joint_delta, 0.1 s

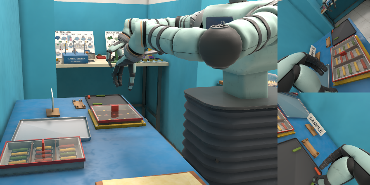R joints -26 85 28 122 93 -61 33, 387 -428 964, 0 1 -100, 99 17 1, 9, tips 13 24 105, 13 54 105, 5 37 62. L joints 72 51 -62 117 87 -63 35, 441 18 961, 1 -8 -100, -45 89 -7, 40, tips 13 -13 105, 18 -65 105, 4 -66 105. Torso joints 245. Base. Camera 672 1022 1166, -26 -94 -22, -96 26 2

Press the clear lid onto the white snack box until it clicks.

R501501499499500501500501t500500500i499500500m500500499 L501507501499512499495499t500501500i500500500m500500500 B500500500
